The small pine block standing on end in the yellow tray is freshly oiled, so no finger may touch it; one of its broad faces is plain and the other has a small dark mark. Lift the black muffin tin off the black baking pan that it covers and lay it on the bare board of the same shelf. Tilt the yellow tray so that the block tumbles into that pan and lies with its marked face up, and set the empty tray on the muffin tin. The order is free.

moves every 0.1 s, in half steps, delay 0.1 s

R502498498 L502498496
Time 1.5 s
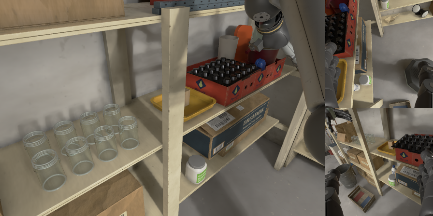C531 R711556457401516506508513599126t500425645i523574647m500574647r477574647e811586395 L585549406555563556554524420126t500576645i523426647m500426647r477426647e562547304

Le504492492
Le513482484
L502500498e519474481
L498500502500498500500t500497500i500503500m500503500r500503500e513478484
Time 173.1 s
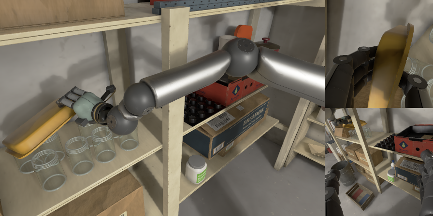C531 R711579457401516506508513599126t500425645i523574647m500574647r477574647e811609395 L428581388418511556526595519000t500510644i523495646m500494646r477492646e550545383

L496498494502504494500
L492498492502504492500
L490498490500502492500
L492498492500502492500
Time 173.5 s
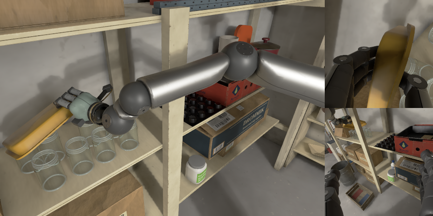C531 R711579457401516506508513599126t500425645i523574647m500574647r477574647e811609395 L426582387420514558531593520000t500510644i523495645m500494646r477492646e549547381

L498500494502504492500
L504500496502502494500
L508498498
L514496500
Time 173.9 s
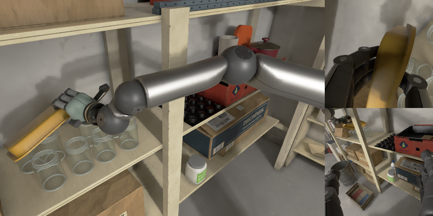C531 R711579457401516506508513599126t500425645i523574647m500574647r477574647e811609395 L425582387421517559535592520000t500509644i523496645m500494646r477491646e548549378

L516496503
L516496503
L516496501
L514496500
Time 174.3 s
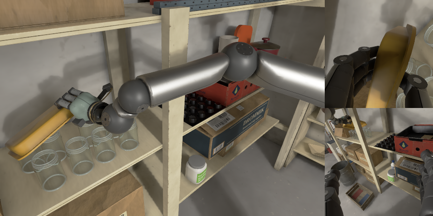C531 R711579457401516506508513599126t500425645i523574647m500574647r477574647e811609395 L427582387421517559534592520000t500509644i523496645m500494646r477491646e549547380

L512496500
hold
Lt500476487r500517492
hold
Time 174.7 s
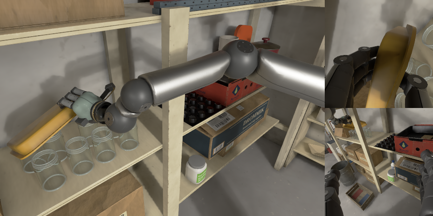C531 R711579457401516506508513599126t500425645i523574647m500574647r477574647e811609395 L429582388421517559534592519000t500510644i523496645m500494646r477491646e549546382

hold
L506498498
L508498498
L510500498
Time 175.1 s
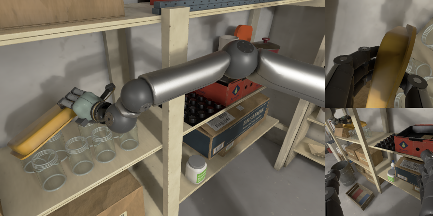C531 R711579457401516506508513599126t500425645i523574647m500574647r477574647e811609395 L429582388421517559534592519000t500510644i523496645m500494646r477491646e549546382

L512502498
L514500500
L514498500500502496500
L516498501
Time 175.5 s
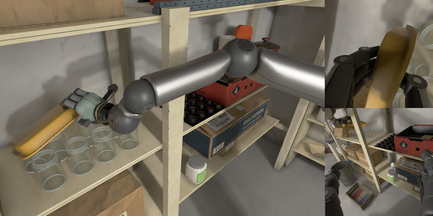C531 R711579457401516506508513599126t500425645i523574647m500574647r477574647e811609395 L431583388421517559534592519000t500510644i523496645m500494646r477491646e550545383

L516498501
L516498501
L516500501
L516498501
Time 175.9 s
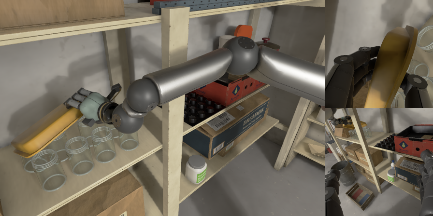C531 R711579457401516506508513599126t500425645i523574647m500574647r477574647e811609395 L433583389421517559534592519000t500509644i523497645m500494646r477490646e551545385

L516498499i500516491r500519491
L516498501
L516498501
L512498500
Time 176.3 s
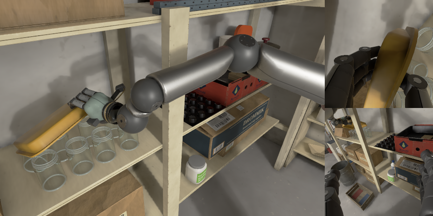C531 R711579457401516506508513599126t500425645i523574647m500574647r477574647e811609395 L436583389421517559534592519000t500510644i523497645m500494646r477490646e552544387

L508498498
hold
L504496498
hold
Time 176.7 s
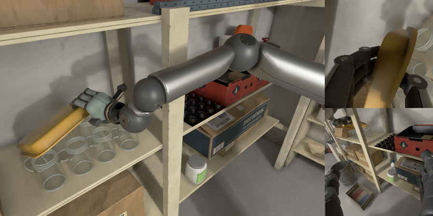C531 R711579457401516506508513599126t500425645i523574647m500574647r477574647e811609395 L437583389421518559535592519000t500510644i523497645m500494646r477491646e552543388

hold
hold
hold
hold
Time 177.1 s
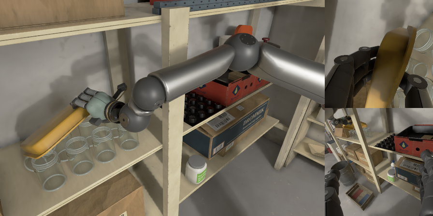C531 R711579457401516506508513599126t500425645i523574647m500574647r477574647e811609395 L437583390422518559536591519000t500510644i523496645m500494646r477491646e552543388

hold
L498494496
L494492496
L488490496
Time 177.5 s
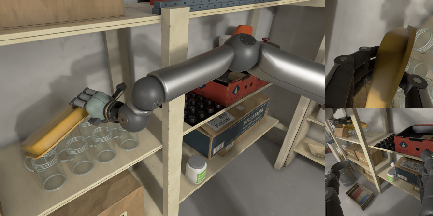C531 R711579457401516506508513599126t500425645i523574647m500574647r477574647e811609395 L436583390422518559536591519000t500510644i523496646m500494646r477491646e552543388

L484488493
L480486491e495502480
L480484491e493500478
L482480493
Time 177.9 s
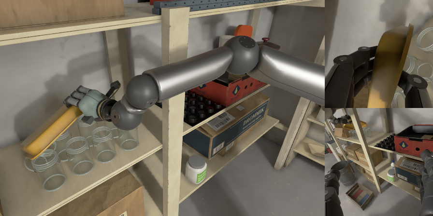C531 R711579457401516506508513599126t500425645i523574647m500574647r477574647e811609395 L432581389422519559536591519000t500510644i523495646m500494646r477493646e551544385

L484476493
L486472494i500519489m500514493r500515492
L488466494
L492460494
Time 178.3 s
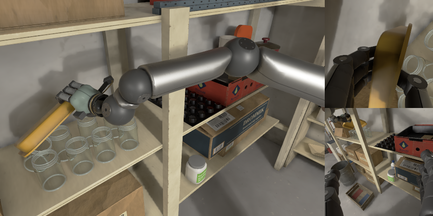C531 R711579457401516506508513599126t500425645i523574647m500574647r477574647e811609395 L428576388422519560537591519000t500510644i523495646m500494646r477493646e550545382

L496456494
L500450496
L506446498
L516446501
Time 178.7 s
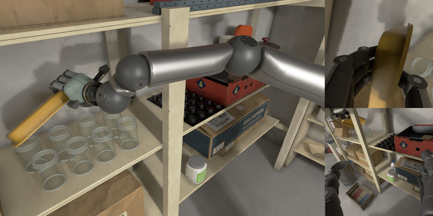C531 R711579457401516506508513599126t500425645i523574647m500574647r477574647e811609395 L427567388422519560537591519000t500510644i523495646m500494646r477493646e550543381

L522448501
L520460501e512476508
L516470501502500502500
L508484496
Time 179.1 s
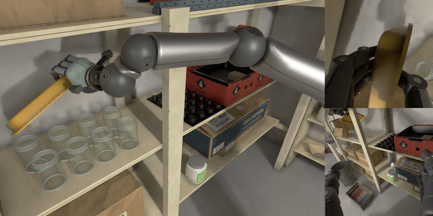C531 R711579457401516506508513599126t500425645i523574647m500574647r477574647e811609395 L431558389422519560536591519000t500510644i523495646m500494646r477493646e552538383

L504494496500500502500
hold
hold
L510494492502498502500
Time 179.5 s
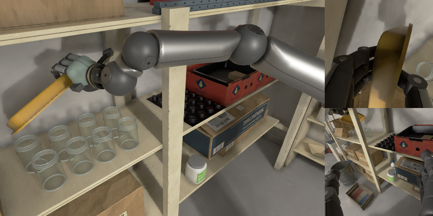C531 R711579457401516506508513599126t500425645i523574647m500574647r477574647e811609395 L431557389422518559536591520000t500510644i523495646m500494646r477493646e553537384

L519492485502494504500
L533488475504486506500
L545486468504482508500
L553486464506480510500
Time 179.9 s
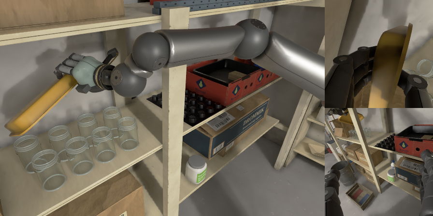C531 R711579457401516506508513599126t500425645i523574647m500574647r477574647e811609395 L435556385417515554532592524000t500510644i523495646m500494646r477493646e556535388

L557486460506478510500
L558490456506480508500e541472541
L555492458504482506500e535474531
L551490460504482504500
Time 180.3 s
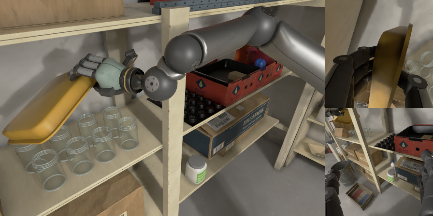C531 R711579457401516506508513599126t500425645i523574647m500574647r477574647e811609395 L447554376409507541522592532000t500510644i523495646m500494646r477493646e564529398

L547490464504484504500
L537492473502490504500
L525494483502494502500
L512496488
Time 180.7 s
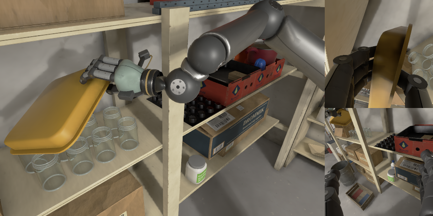C531 R711579457401516506508513599126t500425645i523574647m500574647r477574647e811609395 L456552370405504532516592535000t500510644i523495646m500494646r477493646e570525404

hold
hold
hold
L506494496502496500500
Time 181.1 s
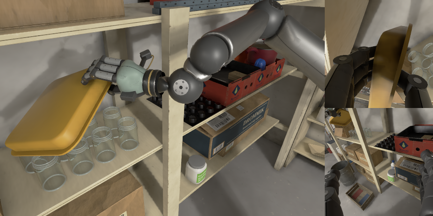C531 R711579457401516506508513599126t500425645i523574647m500574647r477574647e811609395 L457552369405504531516592536000t500510644i523495646m500494646r477493646e570525404

L510492496506492498500
L520486493512488492500
L530482487518484489500e546462514
L537476483523482485500
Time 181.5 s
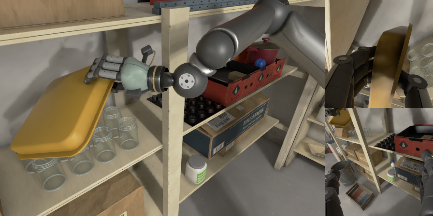C531 R711579457401516506508513599126t500425645i523574647m500574647r477574647e811609395 L459551368403507525517588543000t500510644i523495646m500494646r477493646e574522406

L541474479527482483500
L541472477527482483500
L541474477527482483500
L541474477527484483500
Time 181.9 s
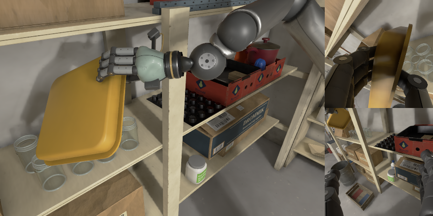C531 R711579457401516506508513599126t500425645i523574647m500574647r477574647e811609395 L468546364402515514521576562000t500510644i523495646m500494646r477493646e585514409

L541474477527484483500
L541472475527482481500i500520488r500515493e546470498
L543474477527482481500e544470496
L545484484525484481500e540480501
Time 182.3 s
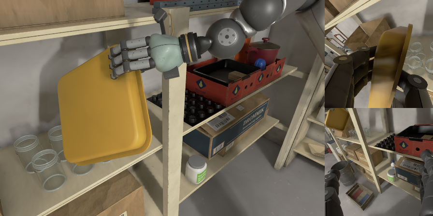C531 R711579457401516506508513599126t500425645i523574647m500574647r477574647e811609395 L476541359404527506521558579000t500510644i523495646m500494646r477493646e594508409

L546494490525484479500
L548504496523482477500
L548512500521482477500
L548516502521482477500
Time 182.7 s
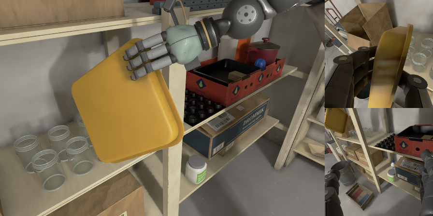C531 R711579457401516506508513599126t500425645i523574647m500574647r477574647e811609395 L486541358409542500518539590000t500510644i523495646m500494646r477493646e603504409

L550516500521482477500
L552516500521480477500
L550516500521480477500
L548516502521480479500
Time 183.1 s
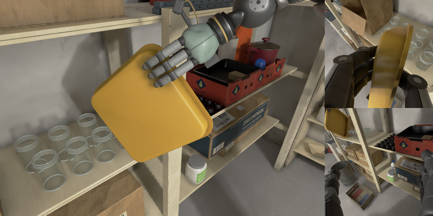C531 R711579457401516506508513599126t500425645i523574647m500574647r477574647e811609395 L497546359418557495509521597000t500510644i523495646m500494646r477493646e609503412

L548518502521478479500
L550518502521478479500
L550518500521478479500e526488493
L548516500519478479500e526488491
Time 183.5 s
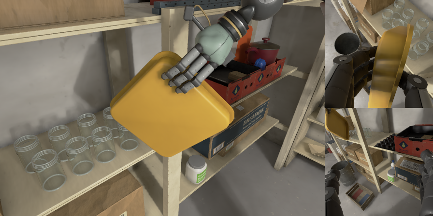C531 R711579457401516506508513599126t500425645i523574647m500574647r477574647e811609395 L508550359429570493495505600000t500510644i523495646m500494646r477492646e615502412

L548516500519476479500
L548518500519476481500
L548518500517474481500
L548518502517472481500
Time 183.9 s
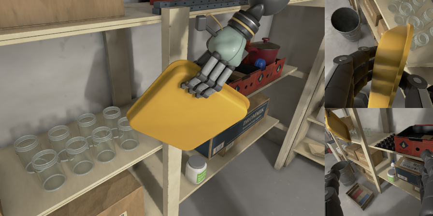C531 R711579457401516506508513599126t500425645i523574647m500574647r477574647e811609395 L519555360442581492477493597000t500510644i523495646m500494646r477492646e620500411

L548518502515472482500
L548518502515472480500
L550518506517474481500
L553520518519480481500
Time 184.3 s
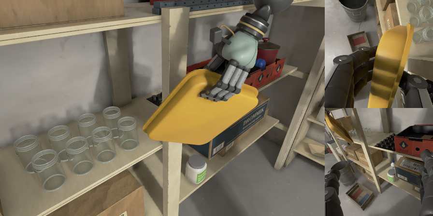C531 R711579457401516506508513599126t500425645i523574647m500574647r477574647e811609395 L529559361456589491456487589000t500510644i523495646m500494646r477492646e624500411

L557522532519486481500
L560522548519490479500
L564524558521494479500
L564524562521496479500
